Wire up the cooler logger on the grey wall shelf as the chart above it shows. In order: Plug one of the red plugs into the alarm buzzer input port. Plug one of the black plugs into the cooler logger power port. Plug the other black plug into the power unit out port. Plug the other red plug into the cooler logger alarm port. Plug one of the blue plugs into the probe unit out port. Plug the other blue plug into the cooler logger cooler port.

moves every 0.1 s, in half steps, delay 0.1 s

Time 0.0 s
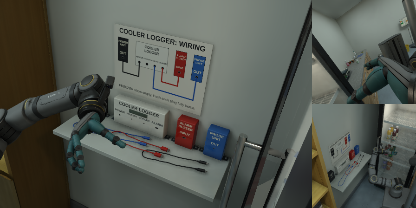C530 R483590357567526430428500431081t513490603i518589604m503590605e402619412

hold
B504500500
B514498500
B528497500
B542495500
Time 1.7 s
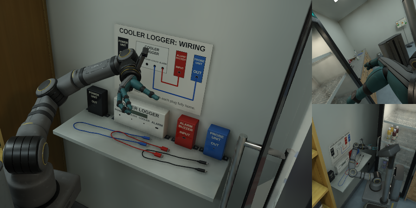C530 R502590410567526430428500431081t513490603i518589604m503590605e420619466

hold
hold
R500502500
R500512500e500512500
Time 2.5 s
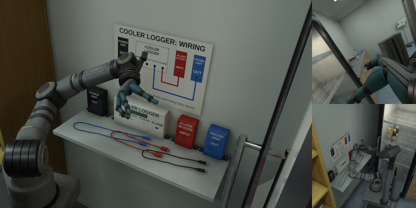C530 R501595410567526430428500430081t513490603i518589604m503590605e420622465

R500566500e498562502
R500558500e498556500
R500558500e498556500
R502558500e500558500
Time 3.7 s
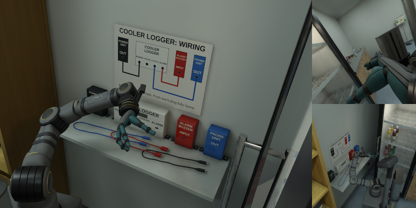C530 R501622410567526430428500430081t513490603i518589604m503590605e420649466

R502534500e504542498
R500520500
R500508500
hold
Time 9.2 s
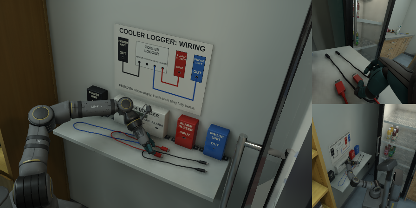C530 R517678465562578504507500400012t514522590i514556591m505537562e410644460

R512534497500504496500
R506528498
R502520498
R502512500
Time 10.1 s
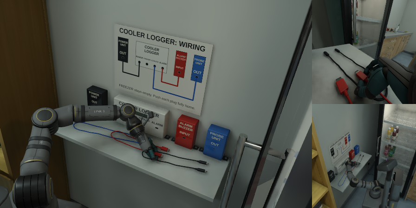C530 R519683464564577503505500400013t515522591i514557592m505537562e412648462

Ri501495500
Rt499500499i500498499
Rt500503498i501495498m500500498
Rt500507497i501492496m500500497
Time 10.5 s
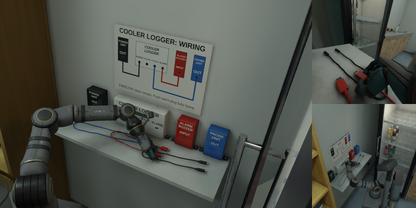C530 R519683464564577503505500400008t515524591i515553592m505537562e412648462

hold
Rt500507498i501493497m500500497
hold
Rm500500497
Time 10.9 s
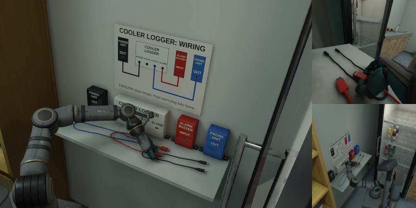C530 R519683464564577503505500400006t515526590i515551591m505537558e412648462

Rt500507497i501492496
hold
Rm500500498
hold
R500500500t501509497i502491496m500500498
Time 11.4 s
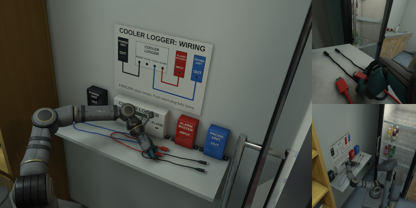C530 R519683464564577503505500400006t515526590i515551591m505537555e412648462

R500490500500498500500t501511495i502489494m500501498
R502478498500496500500
R504460498500488500500i502488494
R508448498500480500500
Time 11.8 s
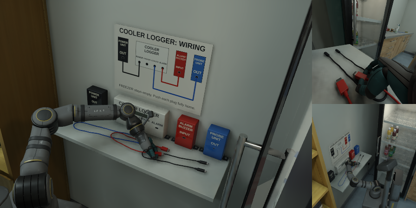C530 R519682464564577503506500400006t515526590i515551592m505538553e412648462

R514444499500470498500
R520450499500462498500
R526460499500454498500
R532468499500450500500
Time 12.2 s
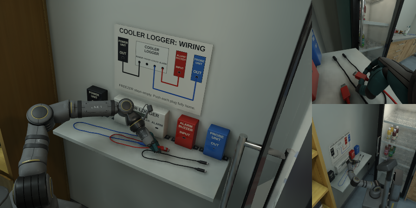C530 R521674465563576513521500402006t515526590i515551592m505538553e410642459

R536476502500448500500
R540482502500446500500
R544488502500446498500
R546492502500446498500
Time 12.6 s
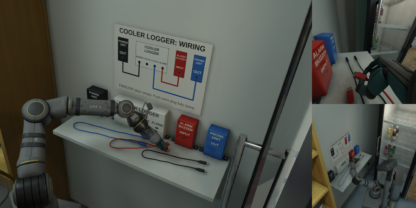C530 R526670465557577530546500411006t515526590i515551592m505538553e410634454

R546496500500446498500
R546500502502444500500
R544502502502444500500
R542504504502446500500
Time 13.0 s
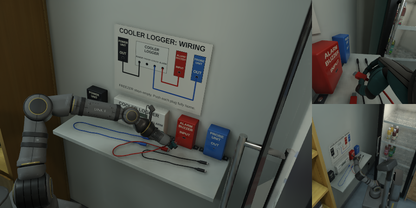C530 R533670466546577545570500428006t515526590i515551592m505538553e415623446

R538504506502448498500
R534504508502452498500
R529502515502458498500
R527502521502466498500
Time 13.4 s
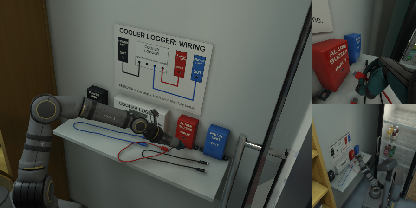C530 R538672468533576556586500449006t515526590i515551592m505538553e426614433

R523502525502476498500
R519502525502484500500
R513502519
hold
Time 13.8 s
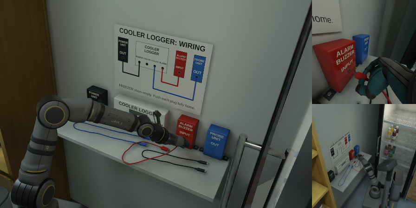C530 R541672471526576560592500461006t515526590i515551592m505538553e434612426

R502502504500498500500
hold
hold
hold
R504500504
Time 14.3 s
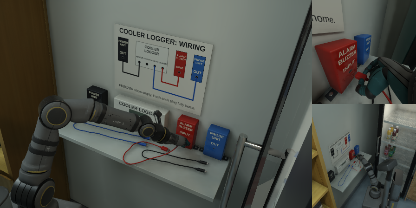C530 R542672472525576560593500462006t515526590i515551592m505538553e436612426

R508500508
R509500512
R509500512502500500500
hold
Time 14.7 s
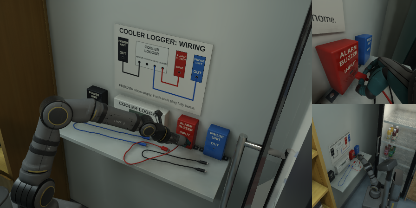C530 R543672473525576560593500462006t515526590i515551592m505538553e436613427

hold
hold
hold
hold
R500500504t502513494i503487493
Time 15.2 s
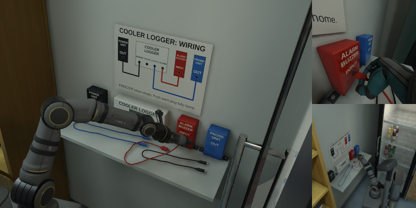C530 R543672474525575561593500462006t515526590i515551592m505538553e437613427

R500498506500498502500
R500498508i501487492
R502498506
R504500504
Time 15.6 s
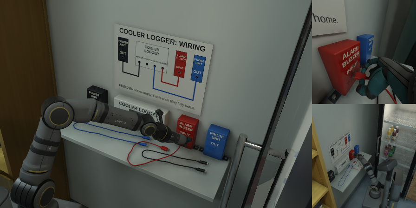C530 R543672475524575561593501463005t514526590i518551592m505538553e437613427

R506502502
R506500500
R506500500
R508500500
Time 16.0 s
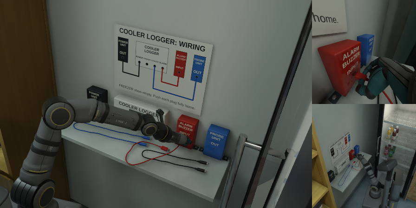C530 R544672475524575561593501463006t515526590i515551592m505538553e438613427

hold
R506500502
R504500504
R500500508
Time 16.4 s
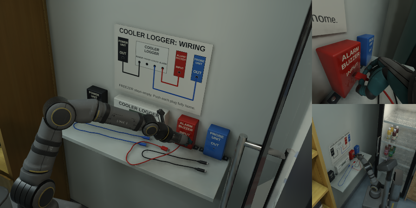C530 R544672475524575561593501463006t514526590i515551592m505538553e439614427

R498500510500502500500
hold
hold
hold
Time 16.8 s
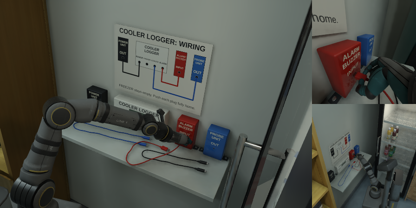C530 R544672475524575561593501462006t514526590i515551592m505538553e438614428

hold
hold
R500500508498508502500t503519490i504483489
R500500510496518502500t504522488i505481487
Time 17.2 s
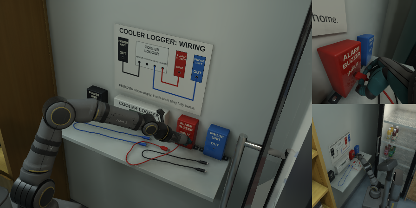C530 R544672475524575561592501462006t515526590i515551592m505538553e438614428

R501500512496522502500t504523487i505480486
R501500514498522500500
R503498514500520500500
R503500514500518500500
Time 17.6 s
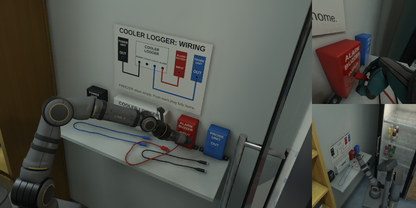C530 R544672475529577557588501453006t514526590i515551592m505538553e435616434

R505500514500516500500
R505500514498516498500
R505500516500514498500
R505500516
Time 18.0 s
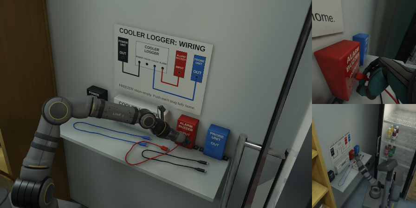C530 R544672476534577554583501445006t513526590i515551592m505538553e433619440

R505500516500506500500
hold
R505502516
R505502516
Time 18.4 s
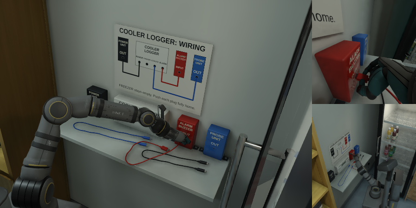C530 R545672477537577553581501442006t512526590i515551592m505538553e432621442

hold
hold
R503500512
hold
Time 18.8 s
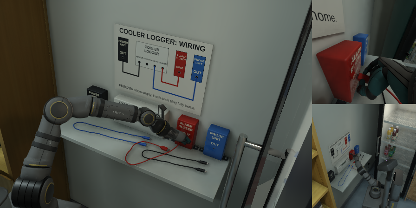C530 R545672477537577553581501442006t512526590i515551592m505538553e432622443

hold
hold
R506500508498492502500
R508500510496486502500
R508498510
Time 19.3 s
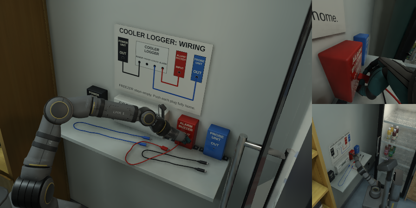C530 R545672478536577553582501443006t513526590i515551592m505538553e432622443

R508498510496490502500
hold
Rt507523486
R504500508500500500500
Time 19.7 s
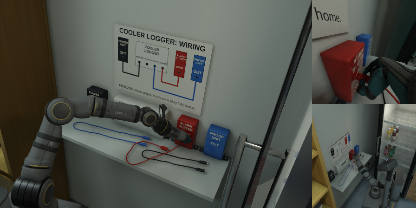C530 R546672478532578553585501447006t512526590i515551592m505538553e434621441

hold
hold
hold
R504500510
R505500512
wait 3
R502502508
R500502504t506518490i503484490
Rt502506497i501494497
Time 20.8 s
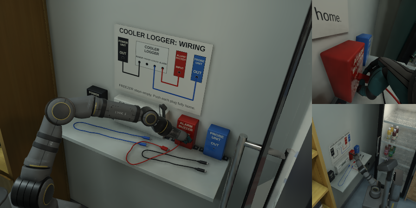C530 R546672478532578553585501447006t512526590i515551592m505538553e435621441

R500502504t500499500i499500500
Rt499498500i499501500
Rt500497500i500502500
Rt500497500i500502500
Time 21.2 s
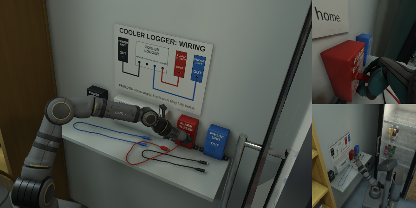C530 R546672478533578553585501447007t513525590i515552592m505538553e434620441

Rt499495500i499507499m500500501
Rt500493501i499510499m500499505
Rt501496500i499507499m500500505
Ri500503500m500500506
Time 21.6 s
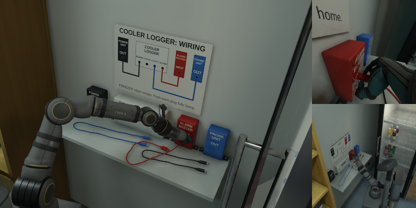C530 R545672478532578553585501447016t512519590i514559592m505537554e434621441

R500498500t502503500i501497500m500500507
R500488498498496502500t501505499i501495499m500499504
R500478494494490504500t502513496i502488495m500499500
R502468490490482506500t502519492i503483491m500500497
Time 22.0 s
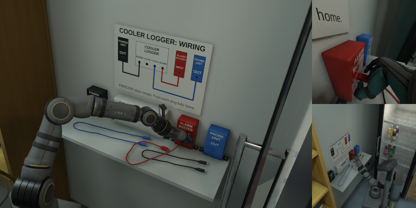C530 R545672478532578553585501447015t514520590i514559591m505537562e434620441

R503462484486474507500t501515494i502487494m500500497
R507462480482466509500t499491503i498508505m500500502
R509466478478460509500t499486506i498512506
R513474479476458509500i498511505m500500502
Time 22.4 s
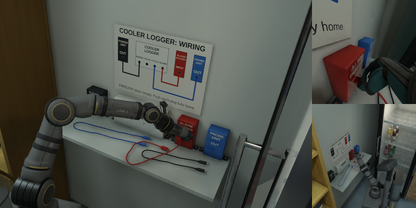C530 R545667476524583551590500457000t515533586i516547587m505536559e437617435

R513480477474456509500m500500501
R515486477474454507500
R515490477474454507500
R517492475472454505500
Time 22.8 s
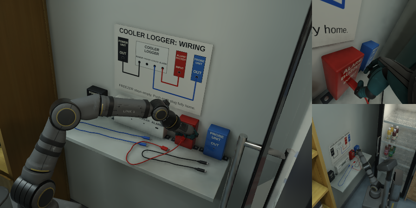C530 R547664473509590543598500478013t514521591i514558591m505536562e443616430

R517494475472454503500
R519496473472454501500
R519496471472456499500
R519498469472456497500
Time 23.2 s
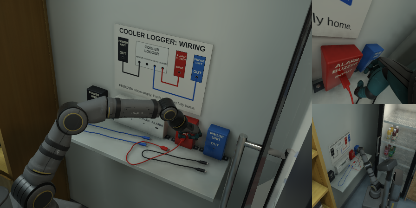C530 R549663468499595530600501502014t514521591i514558591m505536562e449618427

R519498469472456495500
R517500469472454493500
R517500469474454493500
R517502469474454491500
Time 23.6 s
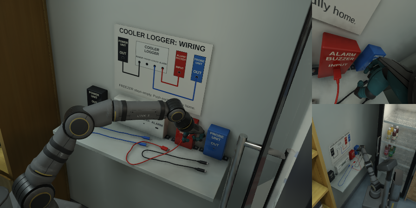C530 R552663463496599515597500525014t514521591i514558591m505536562e454620425

R518502467474456489500
R517504469475456487500
R515506469475456487500
R515508469477456485500
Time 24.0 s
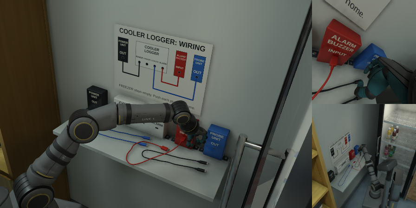C530 R555664458500600501588500547014t514521591i514558591m505536562e458621423

R513510471477456483500
R513512471479456481500
R511514474479454481500
R511516472481454479500
